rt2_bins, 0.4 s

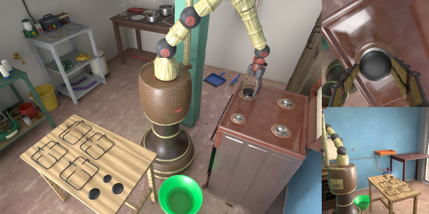R 327 488 839, 0 0 -100, 99 16 0, 79. Base. Camera 1055 -500 1658, -69 30 -66, 44 90 -4

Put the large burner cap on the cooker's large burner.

0 128 128 124 128 128 128 112 128 128 128
